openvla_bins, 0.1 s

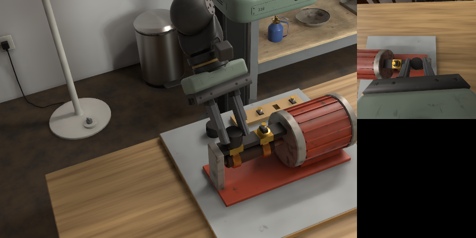R 98 25 823, 33 94 11, -89 35 -30, 31. Camera 706, -8 -75 -65

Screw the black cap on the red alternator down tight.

128 128 128 131 155 152 58
